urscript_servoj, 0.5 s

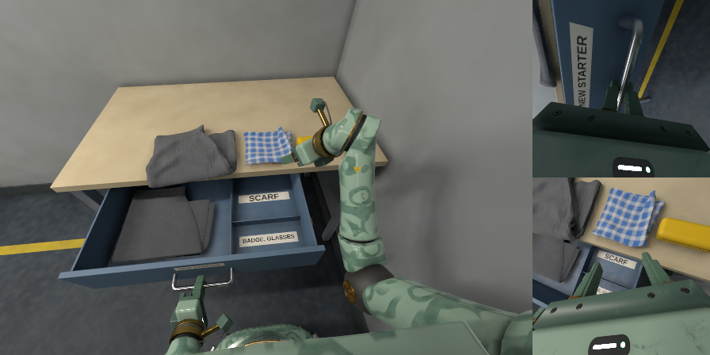R joints 30 -5 -5 116 149 124 118, 549 -129 918, 55 32 -77, 51 -86 0, 70. L joints -25 23 -38 113 -55 -50 6, 298 161 690, 86 0 -51, -51 0 -86, 12. Torso joints 289. Base. Head -6 52. Camera 162 -8 1317, 62 -6 -79, -10 -100 0
servoj([0.5287, -0.0899, -0.0893, 2.0216, 2.6051, 2.1698, 2.0630]) # right
rq_move(92) # right
servoj([-0.4328, 0.4088, -0.6599, 1.9665, -0.9664, -0.8726, 0.1035]) # left
rq_move(228) # left
set_torso([0.289])
set_base([0.000, 0.000, 0.0000])
set_head([-0.0997, 0.9022])

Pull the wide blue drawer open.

servoj([0.5281, -0.0892, -0.0906, 2.0246, 2.6040, 2.1718, 2.0633]) # right
servoj([-0.4770, 0.4163, -0.6680, 1.9737, -1.0152, -0.8810, 0.1357]) # left
rq_move(255) # left
set_base([0.000, 0.000, -0.0005])
